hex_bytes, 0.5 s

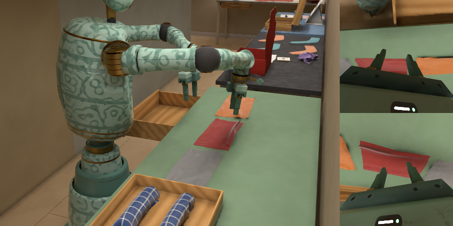R 267 592 1499, -11 99 -1, 7 0 -100, 55. L 93 589 1655, 8 100 -6, 61 0 79, 56. Base. Camera 1512, 0 38 93, 100 0 0

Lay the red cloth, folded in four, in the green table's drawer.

8EE8368FB85A7BCB757FF4DC5ED9537A97B15897E0800800800
